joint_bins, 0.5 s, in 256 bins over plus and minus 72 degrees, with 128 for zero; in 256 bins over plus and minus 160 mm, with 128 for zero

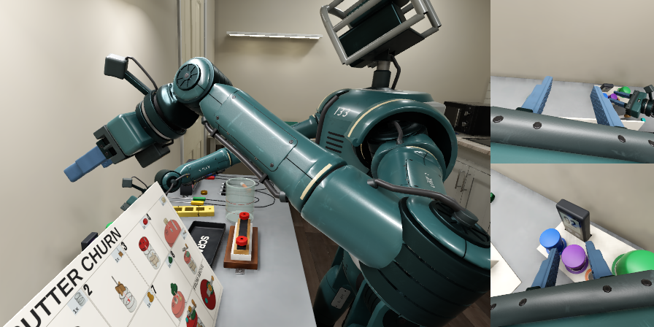R joints 68 2 -83 46 -100 29 -14, 662 99 65, 49 61 -63, 78 -63 0, 42. L joints 67 76 -44 115 -114 66 33, 536 357 359, 82 -7 -56, -9 -100 -1, 61. Torso joints 480. Base. Camera 273 768 499, 8 -96 -28, -99 -10 4

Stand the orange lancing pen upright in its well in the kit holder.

130 133 126 137 124 129 136 97 128 128 128 128 128 128 128 141 128 128 128 128
